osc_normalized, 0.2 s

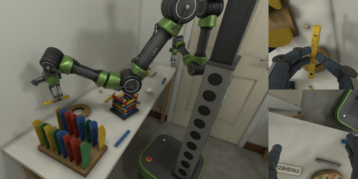R 345 -450 903, 0 0 -100, -54 84 0, 126, tips 0 -75 145, 12 75 147, -12 74 147. L 488 602 940, 0 1 -100, 99 -14 0, 8, tips 0 13 145, 12 -12 147, -12 -12 147. Base. Camera -204 877 1381, 52 -70 -50, -78 -62 5

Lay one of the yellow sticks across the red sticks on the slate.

[0.000, 0.000, 0.000, 0.000, 0.000, 0.000, -1.00, 0.000, 0.000, 0.000, 0.000, 0.000, 0.000, 0.000, 0.000, 0.000, 0.042, -0.334, -0.011, -0.003, 0.004, -0.259, 1.00, 0.000, 0.000, 0.000, 0.000, 0.000, 0.000, 0.000, 0.000, 0.000, 0.000, 0.000, 0.000]
